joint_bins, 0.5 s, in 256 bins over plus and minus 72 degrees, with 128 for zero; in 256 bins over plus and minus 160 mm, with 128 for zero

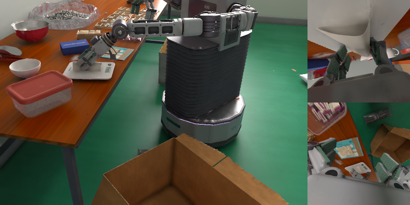R joints 128 35 -97 108 -73 90 -108, 505 -61 917, 30 0 -95, 0 100 0, 112. L joints 98 12 -100 48 99 -39 0, 883 -6 789, 64 -42 -65, 58 81 4, 61. Torso joints 27. Camera 1419 1137 1359, -54 -64 -54, -77 64 1

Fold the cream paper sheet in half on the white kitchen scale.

128 128 128 128 128 128 128 255 132 128 122 132 126 131 133 91 127
